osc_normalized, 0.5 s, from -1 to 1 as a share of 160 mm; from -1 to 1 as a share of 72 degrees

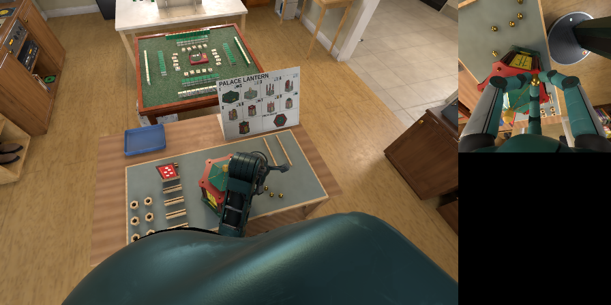R 281 -277 233, 1 0 -100, -39 92 0, 11, tips 0 -14 152, 14 8 152, -10 6 151. Base. Head -37 57. Camera 86 -41 893, 43 -33 -84, -60 -80 0

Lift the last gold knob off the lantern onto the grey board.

[-0.228, -0.408, -0.376, 0.013, 0.006, -0.263, 1.00, 0.000, 0.013, -0.010, -0.013, -0.007, -0.013, 0.013, -0.001, -0.007, 0.000, 0.000, 0.000, 0.000, 0.000]
